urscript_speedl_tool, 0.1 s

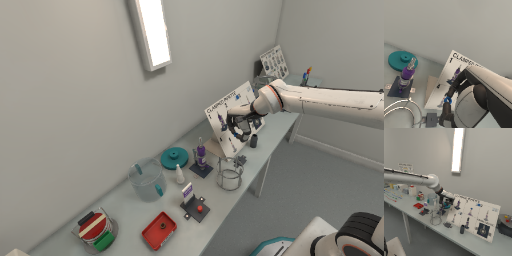R 155 511 590, -1 100 4, -39 -4 92, 5, tips 25 47 154, 26 84 156, 9 64 89, -14 60 80, -31 59 72. Base. Camera 702, -5 60 79, 100 9 0

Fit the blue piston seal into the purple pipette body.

speedl(in_tool([0.137, 0.048, -0.137, 0.03, 0.03, -0.63]), a=5)
rq_move(255)
set_thumb([0.000, 0.000, 0.000])
set_index([0.000, 0.000, 0.000])
set_middle([0.000, 0.000, 0.000])
set_ring([0.000, 0.000, 0.000])
set_little([0.000, 0.000, 0.000])
set_base([0.000, 0.000, 0.00])
